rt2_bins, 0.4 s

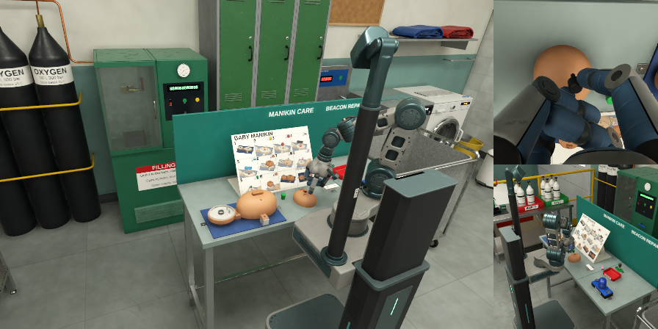R 292 8 98, 12 12 -99, 69 70 17, 0, tips 0 20 129, 15 0 160, 0 -19 96, -15 0 160. Base. Camera -634 792 836, 79 -39 -47, -42 -91 5

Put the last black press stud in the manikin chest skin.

0 106 216 130 129 123 44 255 128 128 128 128 128 128 128 128 128 128 128 128 128 128 128
